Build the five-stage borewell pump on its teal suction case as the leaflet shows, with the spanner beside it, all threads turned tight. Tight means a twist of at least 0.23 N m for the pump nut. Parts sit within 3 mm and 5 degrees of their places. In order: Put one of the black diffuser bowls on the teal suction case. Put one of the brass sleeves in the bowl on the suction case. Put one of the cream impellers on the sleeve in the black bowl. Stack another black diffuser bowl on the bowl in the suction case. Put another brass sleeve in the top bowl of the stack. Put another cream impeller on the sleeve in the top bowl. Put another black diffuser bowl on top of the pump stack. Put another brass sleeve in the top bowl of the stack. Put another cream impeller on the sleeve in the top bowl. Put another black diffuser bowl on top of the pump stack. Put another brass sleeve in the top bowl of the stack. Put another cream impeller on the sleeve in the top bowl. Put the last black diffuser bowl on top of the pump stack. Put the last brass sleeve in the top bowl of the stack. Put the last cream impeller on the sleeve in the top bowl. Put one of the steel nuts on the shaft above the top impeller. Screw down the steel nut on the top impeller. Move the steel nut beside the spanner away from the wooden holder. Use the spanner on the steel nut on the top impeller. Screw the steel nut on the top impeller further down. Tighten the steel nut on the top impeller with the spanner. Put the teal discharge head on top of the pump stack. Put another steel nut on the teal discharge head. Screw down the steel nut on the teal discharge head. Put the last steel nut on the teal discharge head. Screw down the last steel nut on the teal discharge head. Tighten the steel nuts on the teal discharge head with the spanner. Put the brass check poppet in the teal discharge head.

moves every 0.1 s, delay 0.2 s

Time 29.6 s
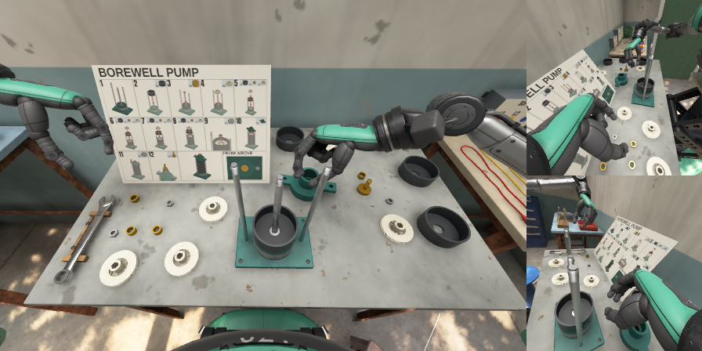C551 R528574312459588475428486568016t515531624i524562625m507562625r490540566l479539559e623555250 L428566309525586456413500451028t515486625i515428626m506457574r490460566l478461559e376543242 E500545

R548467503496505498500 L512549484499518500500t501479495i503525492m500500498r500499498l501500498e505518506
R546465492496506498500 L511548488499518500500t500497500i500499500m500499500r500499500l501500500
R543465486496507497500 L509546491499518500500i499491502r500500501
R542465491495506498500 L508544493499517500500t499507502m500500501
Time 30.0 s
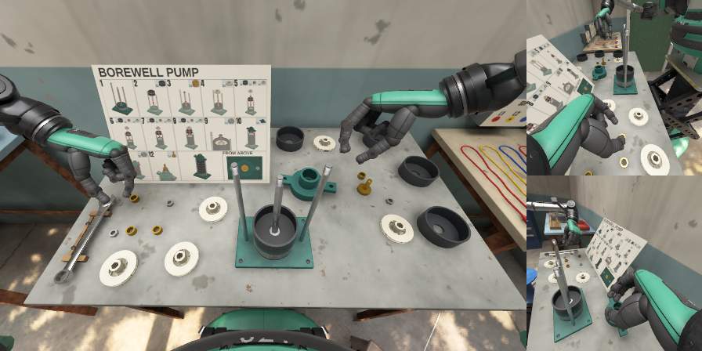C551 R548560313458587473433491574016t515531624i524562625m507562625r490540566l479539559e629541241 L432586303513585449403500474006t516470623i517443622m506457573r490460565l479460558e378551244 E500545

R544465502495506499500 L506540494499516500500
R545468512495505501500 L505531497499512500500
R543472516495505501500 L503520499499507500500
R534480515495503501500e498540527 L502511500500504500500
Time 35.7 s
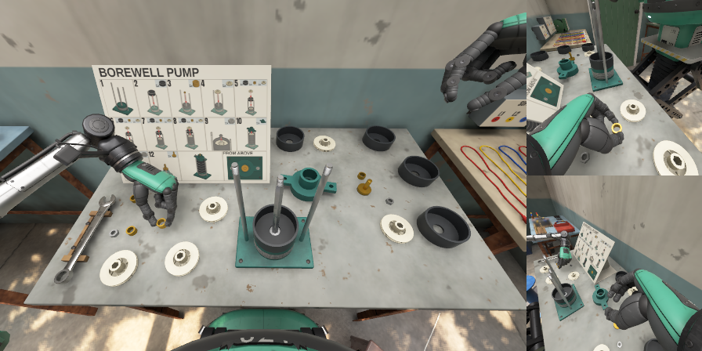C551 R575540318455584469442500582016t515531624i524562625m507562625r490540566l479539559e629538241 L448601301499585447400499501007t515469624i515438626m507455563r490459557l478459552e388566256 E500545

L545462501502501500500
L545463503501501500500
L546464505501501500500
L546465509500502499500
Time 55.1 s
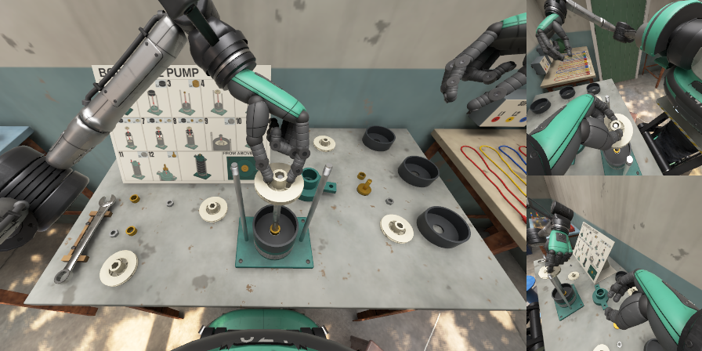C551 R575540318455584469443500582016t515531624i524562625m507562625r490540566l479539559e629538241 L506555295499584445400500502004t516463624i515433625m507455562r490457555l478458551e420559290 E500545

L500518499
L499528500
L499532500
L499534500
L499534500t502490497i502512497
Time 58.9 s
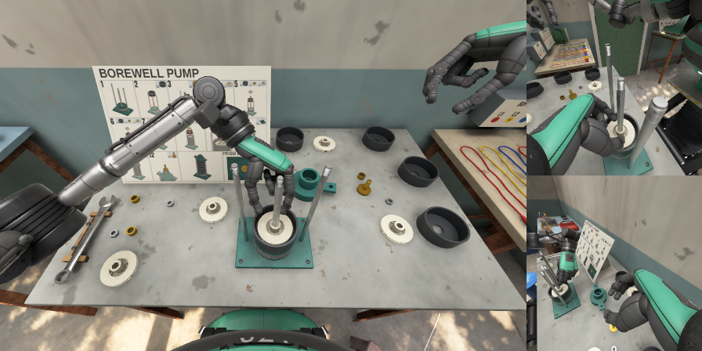C551 R578549326457583463434499575026t515526624i524567625m507567625r490540566l479539559e625548251 L504580300500584446400500500017t515475624i515430626m506456574r490460566l478461559e414568282 E500545

R518545473501495499500 L446472508502481501500
R520548480500496499500e508464474 L446473508501481500500
R522551485500496499500e505464484 L447473509500481500500
R523551487501496499500e502477493 L448473507498481500500
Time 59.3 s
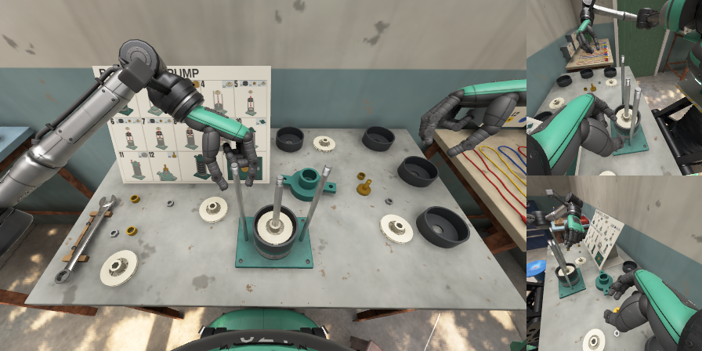C551 R584565317460583461429499571026t515526624i524567625m507567625r490540566l479539559e629542239 L487570305512586450403500477017t515475624i515430626m506456574r490460566l479461560e400564275 E500545

R522552487501496500500 L448474505497481500500
R521546490501497500500 L448471507498482499500
R519543491500497499500 L449473509498484499500
R515532494 L450474512498483499500e482472471
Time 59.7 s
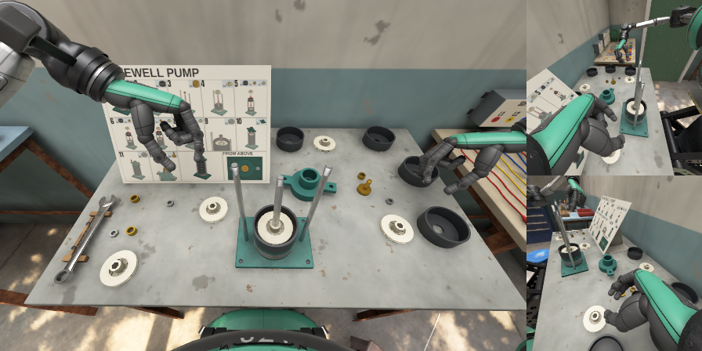C551 R593586311463584459425499567026t515526624i524567625m507567625r490540566l479539559e630532235 L465559308525585454413500452017t515475624i515430626m506456574r490460566l479461560e385555260 E500545

R509521496 L451475514499482500500e485470472
R505511498 L452475515500481500500
R502505499 L455476515500483500500
R501503499 L464482512499487501500
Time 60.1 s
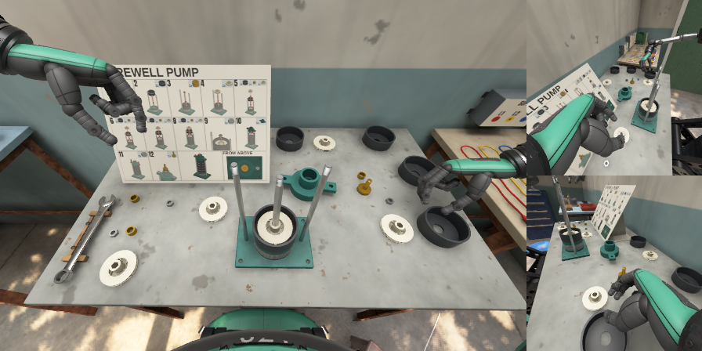C551 R600600308464584458424499565026t515526624i524567625m507567625r490540566l479539559e630539235 L443547313539584462429500429017t515475624i515430626m506456574r490460566l479461560e376540244 E500545

R501501500 L475488509499491501500
L488493505
L496497502
hold
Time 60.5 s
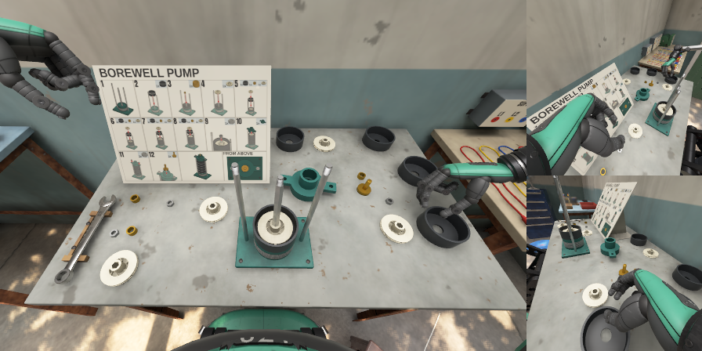C551 R600601308465584459424500565026t515526624i524567625m507567625r490540566l479539559e630539235 L430540318544584469443500418017t515475624i515430626m506456574r490460566l479461560e375537241 E500545

hold
R499507500500499500500t500503500i500498500m500497500
R499514500t500506499m500497499
R499518500t502521494i499490498m499490496r500500498l500500498
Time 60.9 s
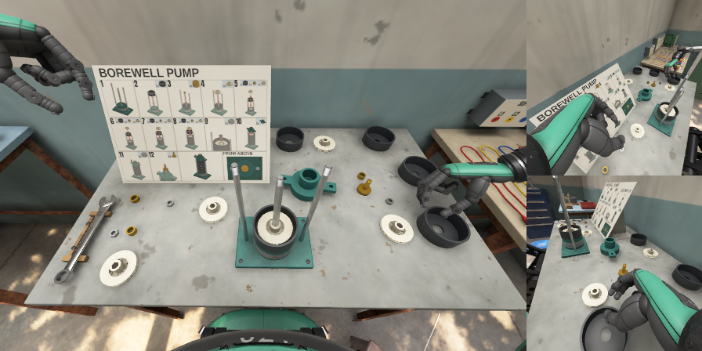C551 R600601308465584459424500565026t515526624i524567625m507567625r490540566l479539559e630540235 L430540318544584469443499418017t515475624i515430626m506456574r490460566l479461560e375537242 E500545

R499516500t500503500i500496500m500497500r500500501l500500501
R499515500t499498502i500497501m500498502r500500501l500500501
R500513499t499495503i500498501m500499502l500500501
R500508500t500500501i500496500m500495500
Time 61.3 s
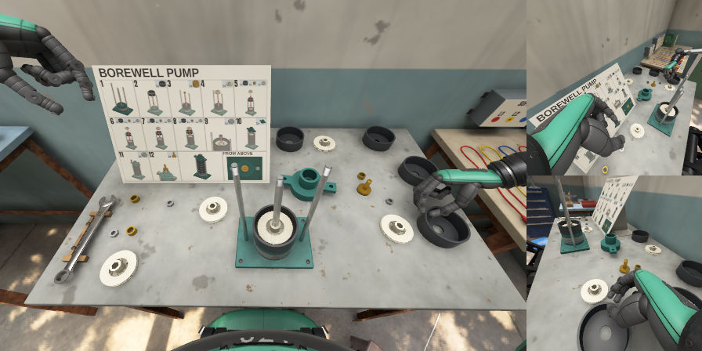C551 R600608308465584458423500564009t516537622i524561625m506561624r490540566l479539559e629546236 L430540318544584468443499418017t515475624i515430626m506456574r490460566l479461560e375537242 E500545

Rt500504500i500494500m500494500
Rt500505500i500495500m500495500
Ri500495500m500495500
Rt500504500i500495500m500495500
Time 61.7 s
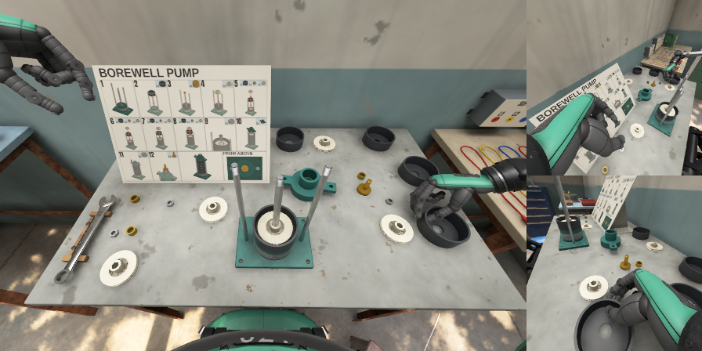C551 R600611308465584458423500564007t515535624i524557626m506557625r490540566l479539560e629547236 L430540318544584468443499418017t515475624i515430626m506456574r490460566l479461560e375537242 E500545

Rt501512495i499494497m500493496r500500499l500500499
R500500499t504531484i496485492m499485490r500500497l500500497
Rt507545469i494479487m498478484l501500497
R499494500t509547467i494477487m499477484r500500497
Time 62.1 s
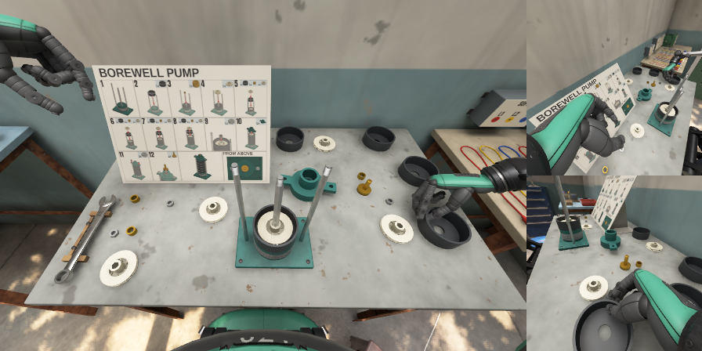C551 R600611308465584458423500564000t515539624i524551625m506553625r490540566l479539559e629547236 L430540318544584468443499418017t515475624i515430626m506456574r490460566l479461560e375537242 E500545

R498485501t509546467i494476486m500477484r500500497l501501497
R494473503r500500497
R486463505r500500497l500500498
R480455507t509548463i493473484m498475482r500500497l500500498
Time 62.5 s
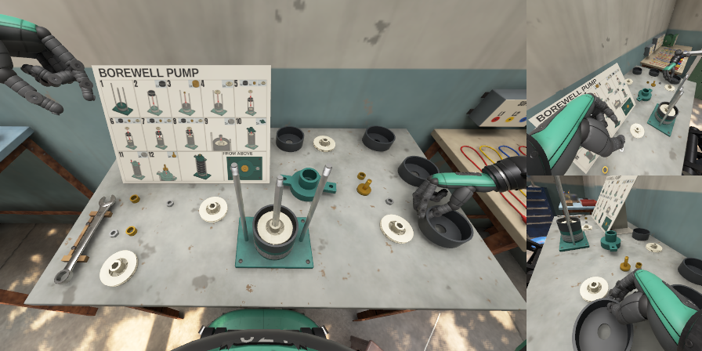C551 R599609308465584458423500564000t515541623i523552625m506552624r490540562l479539556e629545236 L430540318544584468443499418017t515475624i515430626m506456574r490460566l479461560e375537242 E500545

R477450508499500500500l500500498
R475447508r500501498l500501498
R475446509499500501500i493473483
R475447508
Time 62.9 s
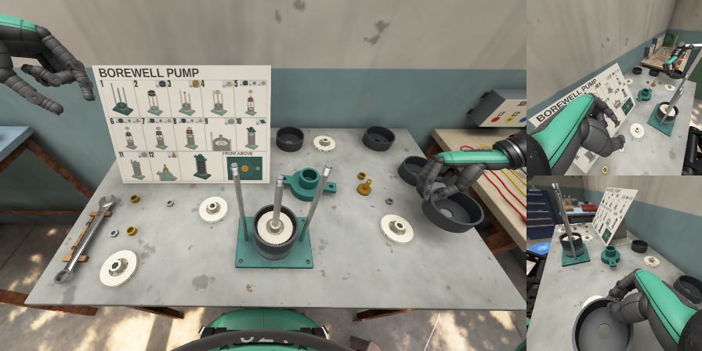C551 R591589311465584458423500564000t515542623i523552625m506552624r490540558l479540553e630538236 L430540318544584468443499418017t515475624i515430626m506456574r490460566l479461560e375537242 E500545

R475447509499499501500r499501499l500501499
R475447509499499501500
R474447509
R473448508499500501500r500502499
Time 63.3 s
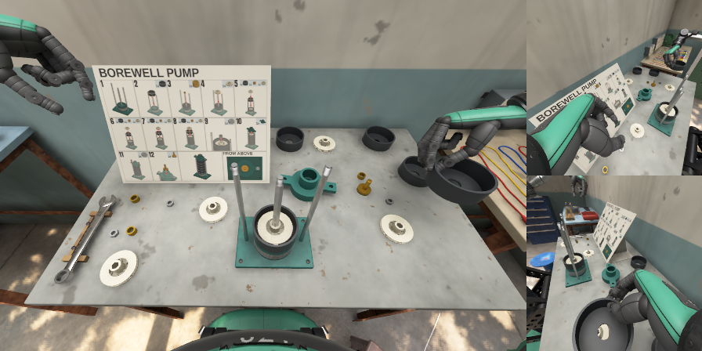C551 R581567315465583457422500563000t515542623i523552625m506552624r490541557l478541551e628545243 L430540318544584468443499418017t515475624i515430626m506456574r490460566l479461560e375537242 E500545

R472448506
R471448504498500501500
R469449502
R466451500499500501500
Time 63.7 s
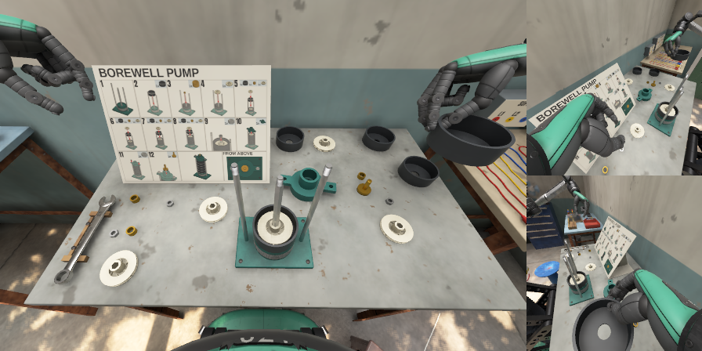C551 R570546318464582456422500563000t515542623i523552625m506552624r490543556l478541551e623548256 L430540318544584468443499418017t515475624i515430626m506456574r490460566l479461560e375537242 E500545

R464453497
R462455492500499501500
R460458488501499500500
R457464482501498500500
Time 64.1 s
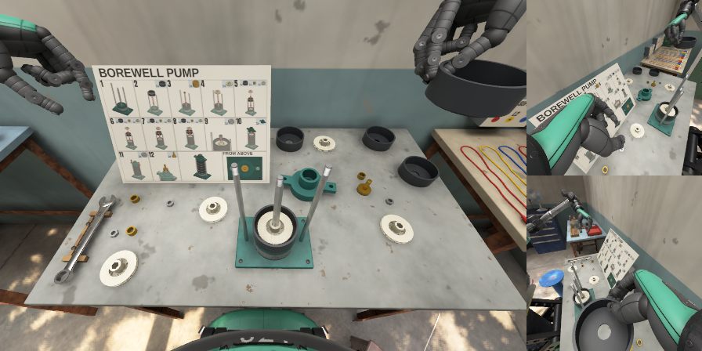C551 R556527317464581455422501563000t515542623i523552625m506552624r490543556l478541551e616544270 L430540318544584468443499418017t515475624i515430626m506456574r490460566l479461560e375537242 E500545

R455470477502498499500
R453478472e488487515
R452486469502499499500
R451496469502498499500
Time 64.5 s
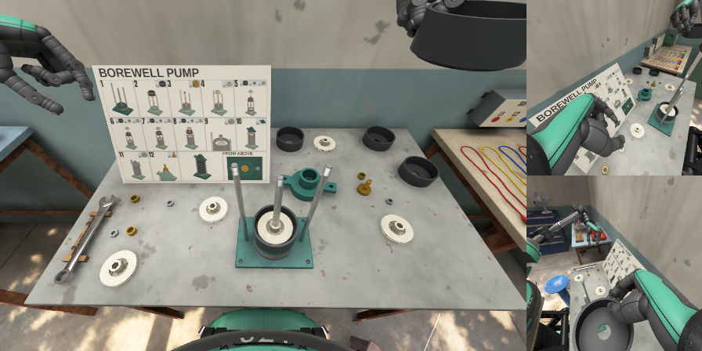C551 R541514311466583455421500561000t515542623i523552625m506552624r490543556l478541551e610540278 L430540318544584468443499418017t515475624i515430626m506456574r490460566l479461560e375537242 E500545

R450504471502498499500
R452517479
R457531489500499500500
R465543499499499501500
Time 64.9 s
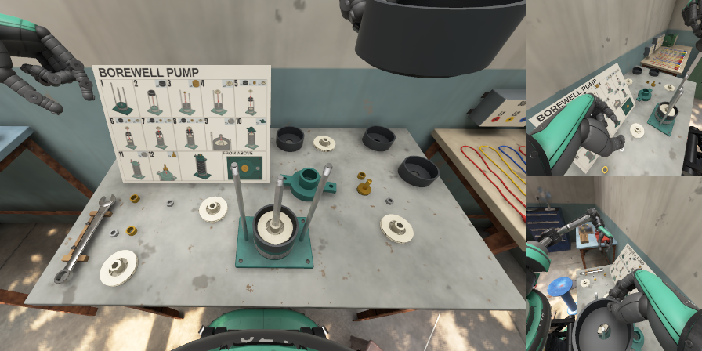C551 R521511299469585457419500559000t515542623i523552625m506552624r490543556l478541551e605536284 L430540318544584468443499418017t515475624i515430626m506456574r490460566l479461560e375537242 E500545

R474551507
R480553512500499501500
R483551513500499501500
R487542508
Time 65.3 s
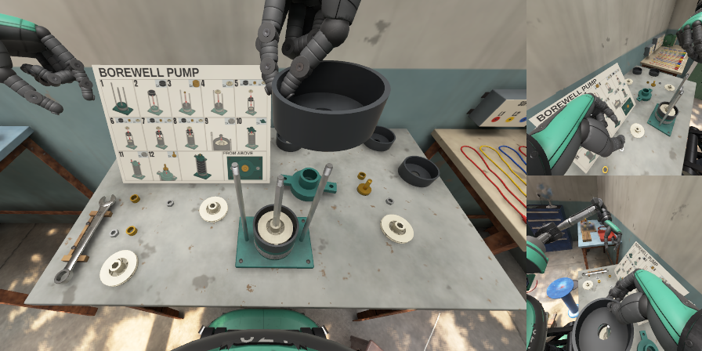C551 R506527297469584456418500558000t515542623i523552625m506552624r490543556l478541551e601543286 L430540318544584468443499418017t515475624i515430626m506456574r490460566l479461560e375537242 E500545

R491530501e503512493
R496517497
R499508496
R500504496
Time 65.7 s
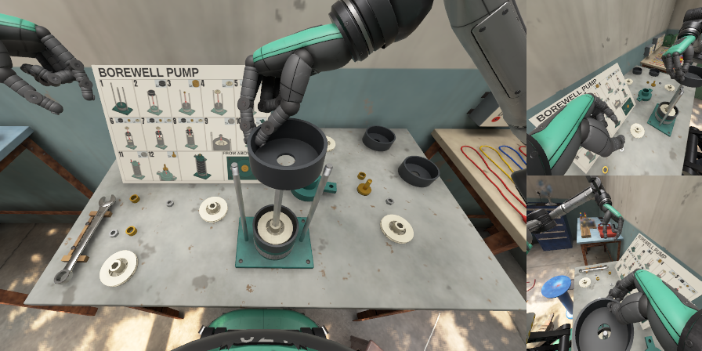C551 R500544300469584455418500557000t515542623i523552625m506552624r490543556l478541551e600552283 L430540318544584468443499418017t515475624i515430626m506456574r490460566l479461560e375537242 E500545

hold
R500500499
hold
hold
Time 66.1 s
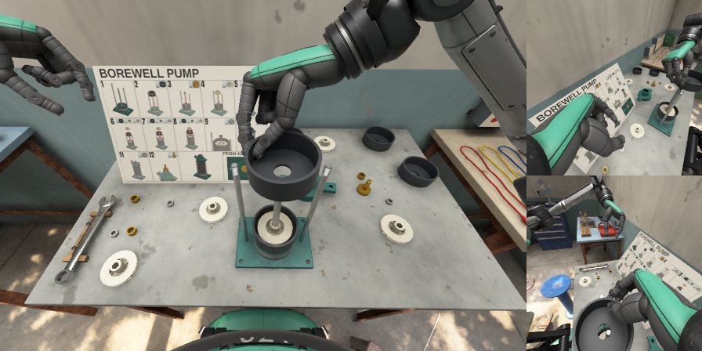C551 R499547299469584456418500557000t515542623i523552625m506552624r490543556l478541551e601553282 L430540318544584468443499418017t515475624i515430626m506456574r490460566l479461560e375537242 E500545

hold
hold
R501499499
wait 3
R499506502
R499513504
R500522504500499500500
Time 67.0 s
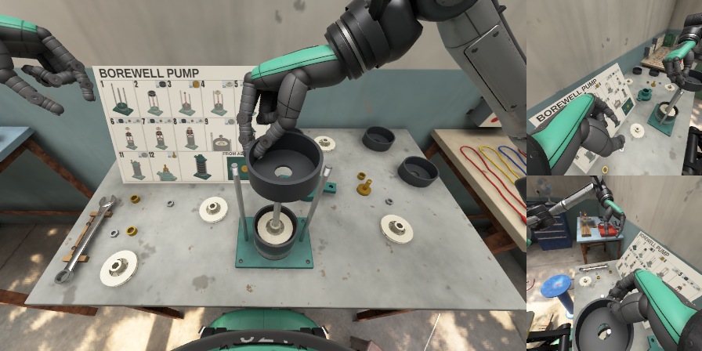C551 R500547298469584456418500557000t515542623i523552625m506552624r490543556l478541551e602553282 L430540318544584468443499418017t515475624i515430626m506456574r490460566l479461560e375537242 E500545

R500529502
R500537500
R500542500
R500543500
